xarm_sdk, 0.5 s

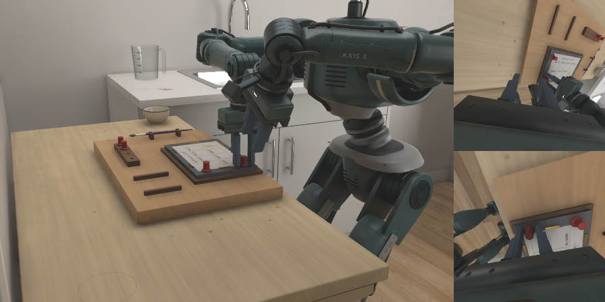R 422 110 64, 0 1 -100, 100 -6 0, 27. L 491 266 167, -2 -47 -88, -5 -88 47, 40. Base. Camera 937 1016 427, -44 -84 -31, -89 46 0
right.set_servo_cartesian([421.8, 110.3, 63.7, -179.9, -0.3, 86.8])
right.set_gripper_position(205)
left.set_servo_cartesian([491.2, 266.2, 167.4, 152.1, -0.2, -3.3])
left.set_gripper_position(309)
base.move(0.0, 0.0, 0.0)

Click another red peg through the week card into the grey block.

right.set_servo_cartesian([431.4, 100.0, 98.8, -179.9, -0.5, 86.8])
right.set_gripper_position(228)
left.set_servo_cartesian([491.4, 265.9, 167.8, 152.1, -0.2, -3.3])
